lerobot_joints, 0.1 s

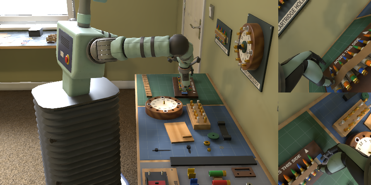R joints 94 67 -101 102 -102 61 -26, 533 -208 70, 37 63 -68, -30 -61 -73, 14, tips 12 26 105, 18 53 105, 4 53 106. L joints 73 12 -48 53 57 -58 34, 665 -50 56, 10 -6 -99, -85 52 -12, 29, tips 13 -10 105, 13 -68 105, 5 -36 62. Torso joints 223. Base. Camera -437 -1441 753, 44 79 -42, 87 -49 -1
{"right_j1.pos": 93.7, "right_j2.pos": 67.2, "right_j3.pos": -101.1, "right_j4.pos": 101.8, "right_j5.pos": -102.5, "right_j6.pos": 61.4, "right_j7.pos": -26.4, "right_grip.pos": 17, "right_thumb_x.pos": 12.4, "right_thumb_y.pos": 26.2, "right_thumb_z.pos": 104.5, "right_index_x.pos": 17.6, "right_index_y.pos": 52.5, "right_index_z.pos": 105.5, "right_middle_x.pos": 3.8, "right_middle_y.pos": 52.9, "right_middle_z.pos": 105.5, "left_j1.pos": 73.4, "left_j2.pos": 12.4, "left_j3.pos": -48.4, "left_j4.pos": 52.5, "left_j5.pos": 57.4, "left_j6.pos": -58.3, "left_j7.pos": 34.1, "left_grip.pos": 36, "left_thumb_x.pos": 12.5, "left_thumb_y.pos": -10.3, "left_thumb_z.pos": 104.6, "left_index_x.pos": 13.0, "left_index_y.pos": -68.3, "left_index_z.pos": 105.3, "left_middle_x.pos": 5.3, "left_middle_y.pos": -36.4, "left_middle_z.pos": 62.0, "t1.pos": 223.3, "forward.pos": 0.0, "left.pos": 0.0, "turn_left.pos": 0.0}

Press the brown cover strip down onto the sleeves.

{"right_j1.pos": 98.1, "right_j2.pos": 68.1, "right_j3.pos": -101.7, "right_j4.pos": 102.7, "right_j5.pos": -101.9, "right_j6.pos": 67.7, "right_j7.pos": -28.5, "right_grip.pos": 17, "right_thumb_x.pos": 12.4, "right_thumb_y.pos": 26.2, "right_thumb_z.pos": 104.5, "right_index_x.pos": 17.5, "right_index_y.pos": 51.9, "right_index_z.pos": 105.5, "right_middle_x.pos": 3.8, "right_middle_y.pos": 52.9, "right_middle_z.pos": 105.5, "left_j1.pos": 73.3, "left_j2.pos": 12.8, "left_j3.pos": -48.3, "left_j4.pos": 53.3, "left_j5.pos": 57.3, "left_j6.pos": -58.6, "left_j7.pos": 34.6, "left_grip.pos": 40, "left_thumb_x.pos": 14.6, "left_thumb_y.pos": -7.6, "left_thumb_z.pos": 104.8, "left_index_x.pos": 13.0, "left_index_y.pos": -68.1, "left_index_z.pos": 105.3, "left_middle_x.pos": 5.3, "left_middle_y.pos": -36.5, "left_middle_z.pos": 61.7, "t1.pos": 223.1, "forward.pos": 0.0, "left.pos": -0.1, "turn_left.pos": 0.0}
